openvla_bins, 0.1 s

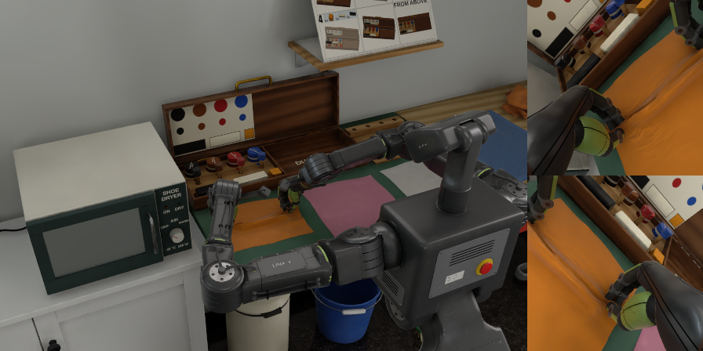R 78 99 1695, 2 83 56, -58 -45 68, 0, tips 16 44 122, 24 57 124, 6 56 124, -10 43 56, -22 42 51. L -98 144 1632, 1 82 57, 20 56 -80, 2, tips 16 -41 122, 24 -58 125, 6 -57 124, -10 -43 56, -22 -42 51. Base. Camera 1056, 0 -82 -57

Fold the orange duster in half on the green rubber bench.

128 126 126 128 128 128 0 128 128 128 128 128 128 128 128 128 128 128 128 128 128 128 128 126 126 128 128 128 0 128 128 128 128 128 128 128 128 128 128 128 128 128 128 128 128 128 128
